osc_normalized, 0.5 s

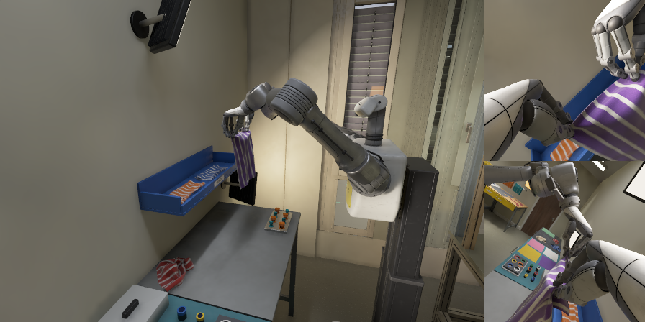R 630 -95 613, 3 34 -94, 8 94 34, 0, tips 17 43 135, 27 54 136, 6 54 136, -11 51 131. L 649 57 614, 25 -6 -97, -93 26 -26, 0, tips 17 -42 135, 24 -53 135, 7 -53 136, -11 -51 132. Base. Camera 216 1178 831, 31 -91 -28, -95 -32 -1

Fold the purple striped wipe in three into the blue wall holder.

[-0.033, 0.058, -0.022, 0.072, -0.027, -0.060, 0.99, 0.000, 0.000, 0.000, 0.000, 0.000, 0.000, 0.000, 0.000, 0.000, 0.000, 0.000, 0.000, -0.014, 0.046, 0.043, 0.038, 0.085, -0.420, 1.00, 0.000, 0.000, 0.000, 0.000, 0.000, 0.000, 0.000, 0.000, 0.000, 0.000, 0.000, 0.000, 0.000, 0.000, 0.000]
